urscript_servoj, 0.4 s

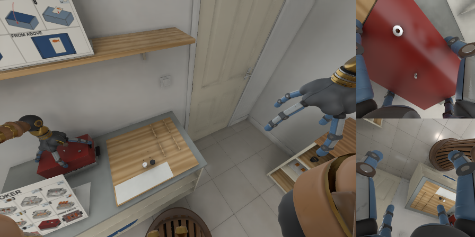R joints 104 95 -63 136 113 -104 -54, 356 -478 530, 0 0 -100, 0 100 0, 195, tips 0 -110 179, 109 0 179, 0 109 179, -109 0 179. L joints 76 88 -117 84 90 -65 29, 588 654 130, -4 1 -100, -94 -33 3, 174, tips 0 97 179, 141 0 161, -1 -96 179, -142 0 161. Torso joints 518. Base. Camera 113 -8 900, 66 -8 -75, -12 -99 0
servoj([1.8209, 1.6641, -1.1053, 2.3705, 1.9750, -1.8144, -0.9489]) # right
rq_move(0) # right
set_thumb([0.000, -0.110, 0.179]) # right
set_index([0.109, 0.000, 0.179]) # right
set_middle([0.000, 0.109, 0.179]) # right
set_ring([-0.109, 0.000, 0.179]) # right
servoj([1.3225, 1.5372, -2.0415, 1.4728, 1.5732, -1.1360, 0.5004]) # left
rq_move(28) # left
set_thumb([0.000, 0.097, 0.179]) # left
set_index([0.141, 0.000, 0.161]) # left
set_middle([-0.001, -0.096, 0.179]) # left
set_ring([-0.142, 0.000, 0.161]) # left
set_torso([0.518])
set_base([0.000, 0.000, 0.0000])

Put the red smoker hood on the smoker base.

servoj([1.8211, 1.6633, -1.1063, 2.3699, 1.9740, -1.8145, -0.9499]) # right
servoj([1.3558, 1.5254, -2.0389, 1.4965, 1.5564, -1.1006, 0.4948]) # left
rq_move(47) # left
set_thumb([0.000, 0.065, 0.181]) # left
set_index([0.134, 0.000, 0.166]) # left
set_middle([0.000, -0.046, 0.178]) # left
set_ring([-0.135, 0.000, 0.166]) # left
set_base([0.000, 0.000, -0.0004])
